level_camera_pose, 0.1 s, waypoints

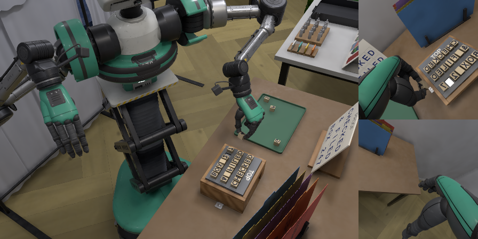R -291 589 561, 0 100 -1, 48 -1 -88, 96, tips 15 -12 123, 21 106 124, 4 106 125, -13 107 122, -28 104 102. L 177 800 743, -15 99 -2, -67 -9 73, 7, tips 15 -31 124, 16 -60 125, 6 -45 63, -10 -43 56, -22 -41 51. Base. Camera 954, -3 70 72, 100 5 0
R427647390500600499548499412096t500500500i500500500m500500500r500500500l500500500 L544700436485599498433491573007t500500500i500500500m500500500r500500500l500500500 B500500500

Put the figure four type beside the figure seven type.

R428647390500600500548500412096 L533705428482598494418489556000t501487496i502512496l501501501
